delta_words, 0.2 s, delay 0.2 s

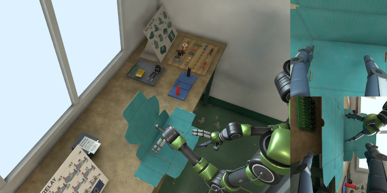R 308 1398 902, -94 31 15, -31 -95 6, 126, tips 0 -75 146, 12 75 147, -12 74 147. L 91 1404 895, -34 93 15, 48 4 88, 126, tips 0 75 145, 12 -74 147, -12 -74 146. Base. Camera 2243, 0 75 67, 100 0 0

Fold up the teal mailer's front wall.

R up 1t500500500i500500500m500500500 L down 9 tipaway 0t500500501m500501501 B500500500
